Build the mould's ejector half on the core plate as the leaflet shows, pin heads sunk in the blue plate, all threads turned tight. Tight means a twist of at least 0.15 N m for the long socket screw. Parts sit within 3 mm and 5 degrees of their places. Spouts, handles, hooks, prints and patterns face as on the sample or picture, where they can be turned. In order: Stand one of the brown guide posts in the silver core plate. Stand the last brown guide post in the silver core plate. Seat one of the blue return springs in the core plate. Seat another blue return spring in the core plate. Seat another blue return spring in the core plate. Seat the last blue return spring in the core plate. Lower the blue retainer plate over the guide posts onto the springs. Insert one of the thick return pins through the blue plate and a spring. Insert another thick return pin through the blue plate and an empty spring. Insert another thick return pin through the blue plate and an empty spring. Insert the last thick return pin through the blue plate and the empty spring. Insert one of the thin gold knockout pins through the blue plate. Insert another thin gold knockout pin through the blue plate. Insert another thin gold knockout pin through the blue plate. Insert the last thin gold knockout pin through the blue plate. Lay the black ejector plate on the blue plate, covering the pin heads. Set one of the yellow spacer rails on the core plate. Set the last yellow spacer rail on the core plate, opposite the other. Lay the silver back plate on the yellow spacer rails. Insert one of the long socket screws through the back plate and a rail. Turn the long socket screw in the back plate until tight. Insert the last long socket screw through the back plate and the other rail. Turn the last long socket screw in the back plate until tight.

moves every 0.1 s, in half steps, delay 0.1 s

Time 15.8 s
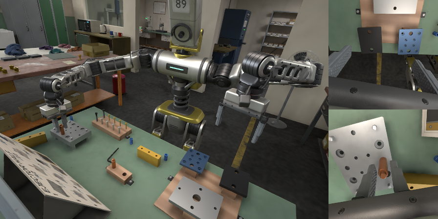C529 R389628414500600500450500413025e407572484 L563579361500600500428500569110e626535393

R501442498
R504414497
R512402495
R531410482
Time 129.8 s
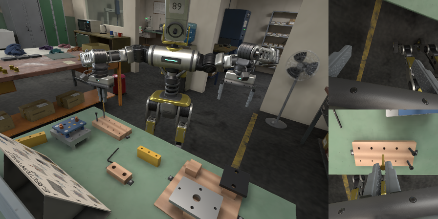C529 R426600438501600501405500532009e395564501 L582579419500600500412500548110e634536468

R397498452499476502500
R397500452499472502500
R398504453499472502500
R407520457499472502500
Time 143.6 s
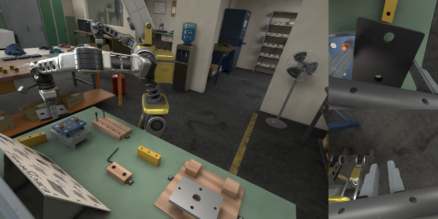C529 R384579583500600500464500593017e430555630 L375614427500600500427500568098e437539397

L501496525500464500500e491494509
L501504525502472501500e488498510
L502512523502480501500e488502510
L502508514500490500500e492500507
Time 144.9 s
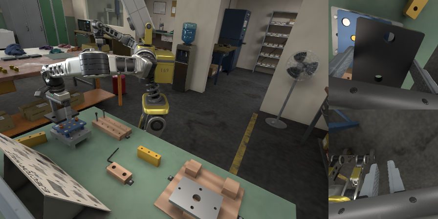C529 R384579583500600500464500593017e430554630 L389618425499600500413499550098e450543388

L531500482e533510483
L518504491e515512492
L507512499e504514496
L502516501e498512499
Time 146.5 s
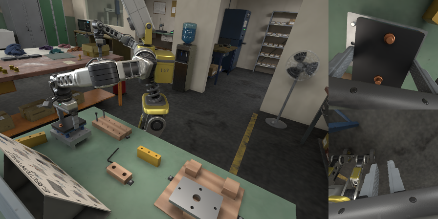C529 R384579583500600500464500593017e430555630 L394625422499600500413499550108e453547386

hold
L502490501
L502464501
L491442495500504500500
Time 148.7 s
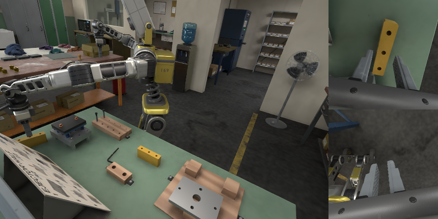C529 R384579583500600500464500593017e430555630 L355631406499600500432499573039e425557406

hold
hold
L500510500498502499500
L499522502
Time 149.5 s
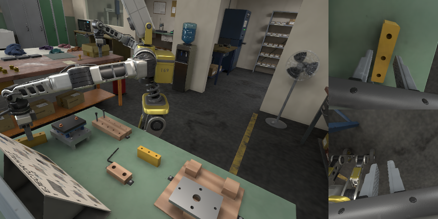C529 R384579583500600500464500593017e430555630 L355637407500600500432500574039e424561408

hold
L500500500500500500462
hold
hold
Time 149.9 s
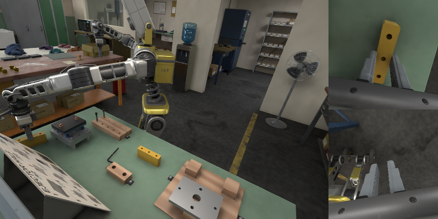C529 R384579583500600500464500593017e430555630 L355638407500600500432500574026e424561408

hold
L500496500
L500476500e499480497
L500448500
L497416501499496502500
L500396504499490502500
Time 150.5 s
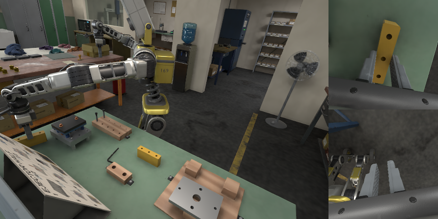C529 R384579583500600500464500593017e430555629 L355632407501600500432501573026e425555406

L504394511500488500500
L508402520502486501500
L519428539502488501500e518456487
L529456557500490500500e520460488
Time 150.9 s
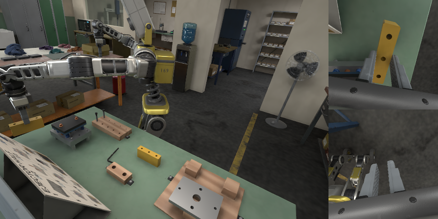C529 R384579583500600500464500593017e430555629 L356613409500600500425500567026e428546403

L537486573500488500500
L539506578500484500500
L540516581500480500500
L538518575500478500500
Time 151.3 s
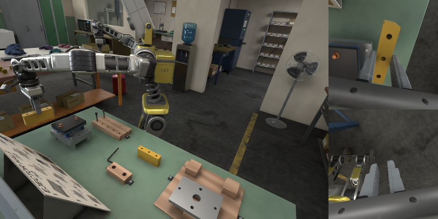C529 R384579583500600500464500593017e430555630 L364612425500600500419500559026e431543402

L530522560500484500500
L521526538500490500500e496500504
L511516519
L504500506
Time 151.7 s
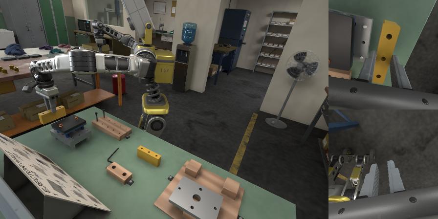C529 R384579583500600500464500593017e430555630 L370618436500600499413500550026e430543402

hold
hold
L519494489
L537496481
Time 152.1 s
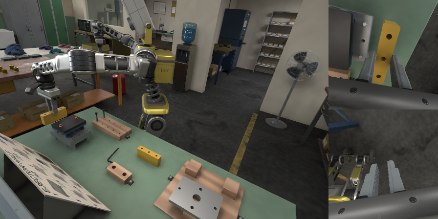C529 R384579583500600500464500593017e430555630 L371619435500600500413500550026e431543401

L548496473
L543496477
L531496482
L520496492
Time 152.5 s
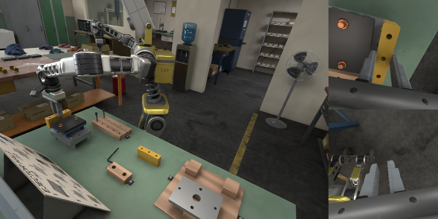C529 R384579583500600500464500593017e430555630 L379619430500600499413500550026e439544395

L508496497
hold
L500502500
L502508501
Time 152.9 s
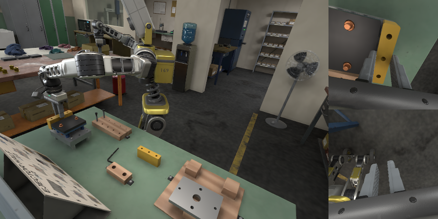C529 R384579583500600500464500593017e430555630 L380620430500600500413500550026e439544394

L502512501
L500514500
hold
L503508499
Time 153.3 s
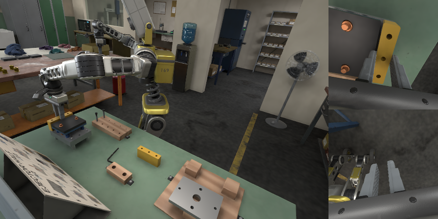C529 R384579583500600500464500593017e430555630 L380623430500600499413500550026e439545394

hold
hold
L501498498
L500500500501500498510
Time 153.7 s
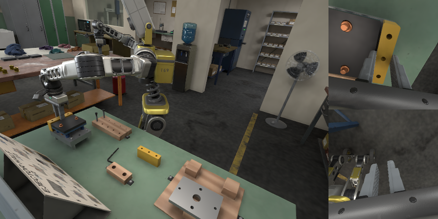C529 R384579583500600500464500593017e430555630 L380623430500600499413500550026e439545394

L500500500501500498506
L502498501
L500490500
L500484500
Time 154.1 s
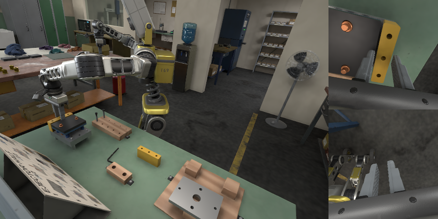C529 R384579583500600500464500593017e430555630 L380622430501600500413501550032e439545394

L500488500
hold
hold
L500500500500500500476
hold
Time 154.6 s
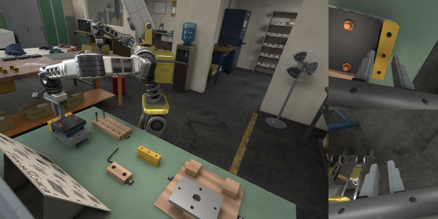C529 R384579583500600500464500593017e430555630 L380620430501600500413501550032e439544394

hold
hold
hold
L500508500e499496502
L500516500
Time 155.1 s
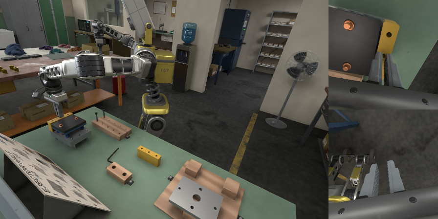C529 R384579583500600500464500593017e430555630 L380621430500600500413501550006e439544394

L500520500
L501520498
L503522499500500500500
hold
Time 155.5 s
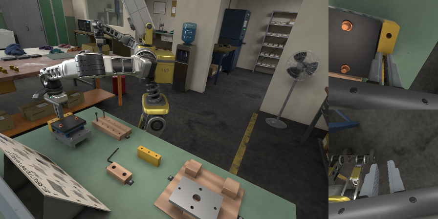C529 R385579583500600500464500593017e430555630 L380622430500600500413500550006e439545395

hold
hold
L503506499
L503488499
L503470499
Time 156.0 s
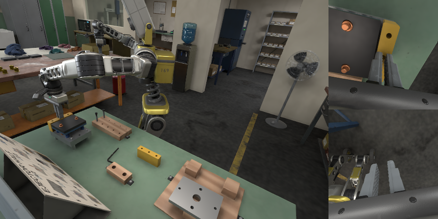C529 R384579583500600500464500593017e430555630 L381622430501600500413501550006e439544394

L500460500
L500474500
hold
hold
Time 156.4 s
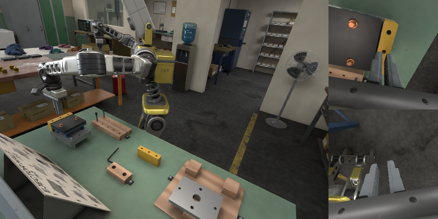C529 R384579583500600500464500593017e430555629 L381616430500600500413500550006e440543394

hold
B500500501
L500500500 B500500507
B500500519
L501500498 B500500533
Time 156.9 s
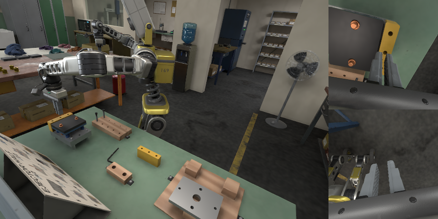C529 R383579581500600500462500593017e427555628 L383616427500600500412500548006e443543393

R499500497 B500500546
B500500557
R499500497 L501500498500498500500 B500500566
B500500572
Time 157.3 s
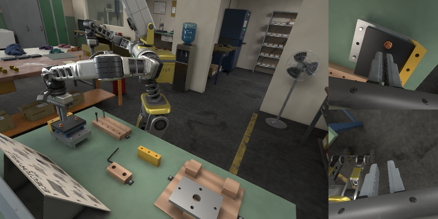C529 R373579563500600500448500585017e409555617 L397616412500600500406500533006e463543387

L503500499 B500500575
B500500576
B500500574
B500500570
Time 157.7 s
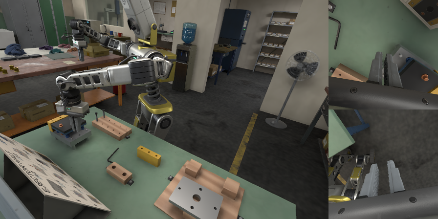C529 R364579536500600500430500572017e387555597 L422616394500600500401500511006e491543385

B500500562
B500500552
L497500501 B500500540
R499500502 B500500528
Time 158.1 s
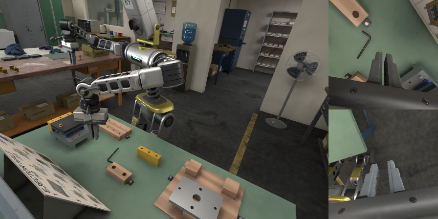C529 R362579516500600500420500560017e375555580 L441616385500600500400500495006e511543387

B500500514
R500500504 L497500501500502500500
hold
hold
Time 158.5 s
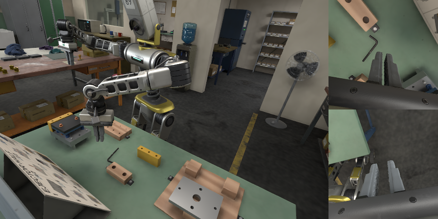C529 R362579514500600500418500558017e374555578 L444616385500600500400500493006e514543388

hold
L519504503500490500532
L537508507500480500500
L551512510500470500500
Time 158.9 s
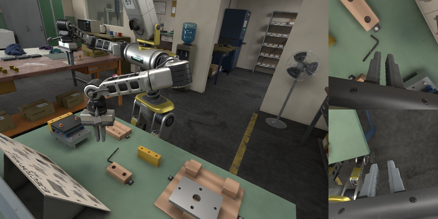C529 R362579514500600500418500558017e374555578 L448617385500600500401500486039e517543388

L559514512500464500500
L559516512500462500500
L559514512500462500500
L561514513500462500500
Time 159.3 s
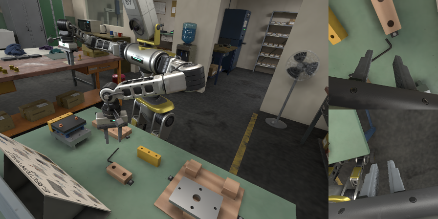C529 R362579514500600500418500558017e374555578 L460620388500600500408500460038e530546389

L564516515500462500500
L573520515501462498500
L580520514501462498500
L578520515500464500500
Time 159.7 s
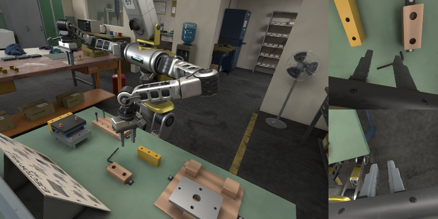C529 R362579514500600500418500558017e374555578 L475624391500600500423500436038e545551394

L571518516500464500500
L561518513500462500500
L551518510500464500500
L543524508501476498500
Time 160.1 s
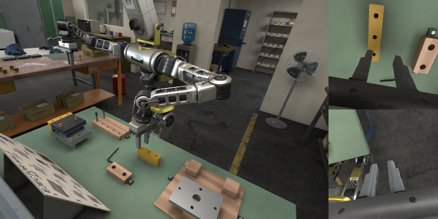C529 R362579514500600500418500558017e374555578 L489627394499600500443499418038e559557402

L535528506501488498500
L521520504
hold
L500500500500500500500
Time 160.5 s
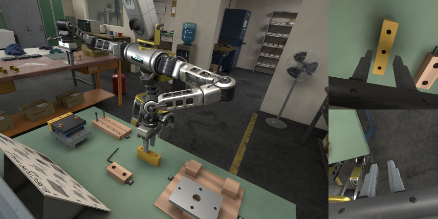C529 R362579514500600500418500558017e374555578 L493631395500600500448500415038e563559405

hold
L498502499
L501512498
L502522496
L501528498
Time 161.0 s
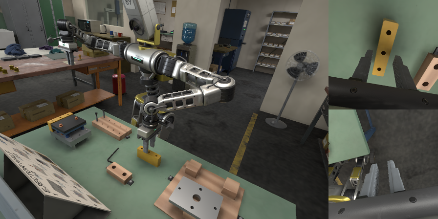C529 R362579514500600500418500558017e374555578 L493634394500600500448500415038e562559404

L503526499
L502516501
L500506500
hold
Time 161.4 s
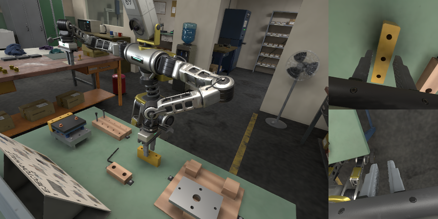C529 R362579514500600500418500558017e374555578 L494638394500600500448500415038e561558403

hold
L500500500500500500462
hold
hold
hold
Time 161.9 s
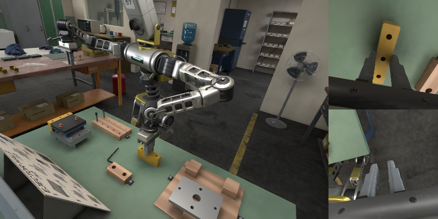C529 R362579514500600500418500558017e374555578 L494638394500600500448500415026e561558403

L500496500
L497472501500502500500
L493448501500506500500
L470442505499516502500
L451448509499526502500
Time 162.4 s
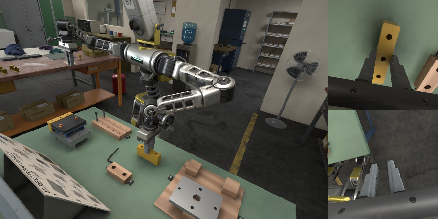C529 R362579514500600500418500558017e374555578 L493632394500600500445501416026e561558403

L442460509499534502500
L446472509499536502500
L445482510500538500500
L440482512500538500500
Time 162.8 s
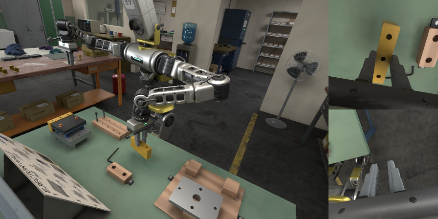C529 R362579514500600500418500558017e374555578 L482626396500600500426500432026e550554396

L433482513500538500500
L432482515499536502500
L431482512497536501500
L431480512500538500500
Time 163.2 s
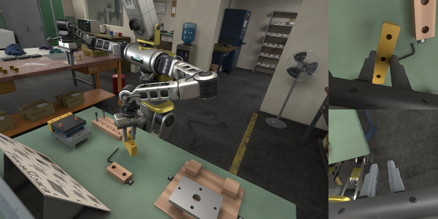C529 R362579514500600500418500558017e374555578 L468623399500600500411500455026e535550390

L430480514500538500500
L433480513499536502500
L436482512499536502500
L436482512500538500500
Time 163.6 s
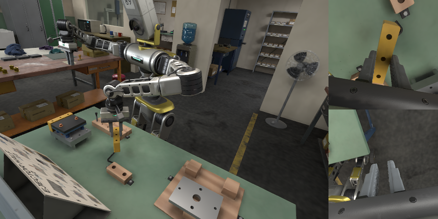C529 R362579514500600500418500558017e374555578 L453621401500600500402500482026e520548388

L437482513500538500500
L437482513500538500500
L438482511499536502500e438488507
L440482512499536502500e442488509
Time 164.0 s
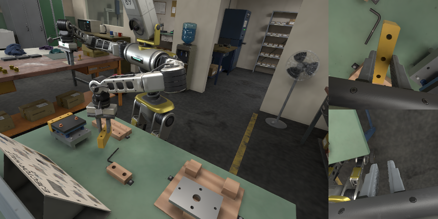C529 R362579514500600500418500558017e374555578 L439619404500600501400500510026e506546388

L444484510499538502500e445492510
L450486510500538500500
L455488509500536500500
L460490509500534500500
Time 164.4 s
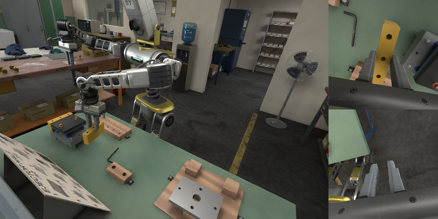C529 R362579514500600500418500558017e374555578 L428617406500600500407500537026e495546390

L460498509500524500500
L460506509
L472504506499502502500
hold
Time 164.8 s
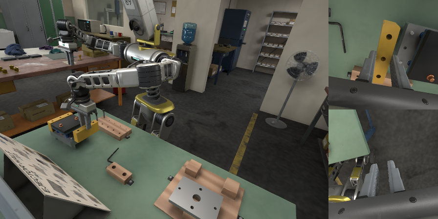C529 R362579514500600500418500558017e374555578 L419619408500600501413500550026e488548392

hold
hold
hold
hold
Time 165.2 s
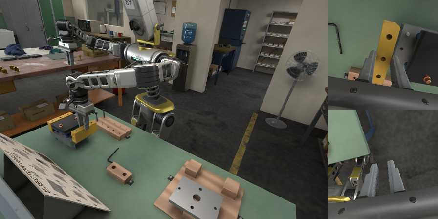C529 R362579514500600500418500558017e374555578 L419619408500600500413499550026e488548392

L484492510
L465494520
L455496527500502500500
L459498524
